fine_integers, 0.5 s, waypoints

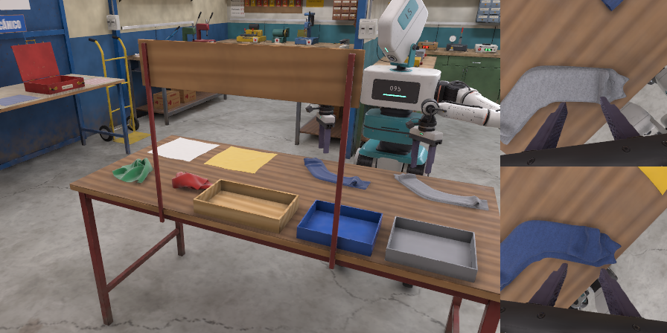R 337 -253 880, 3 2 -100, -79 -61 -3, 64. L 343 179 873, 2 3 -100, -58 -81 -4, 66. Base. Camera 2022 311 1523, -80 -46 -39, -50 87 0
33744,-25275,87969,-27875,13791,-209,6397,34259,17905,87279,-29596,9481,-145,6635,0,0,0

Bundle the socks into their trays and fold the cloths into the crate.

32744,-30401,87299,-27528,14121,-484,6697,31349,11423,85683,-28433,12118,-317,6635,8,-1,0
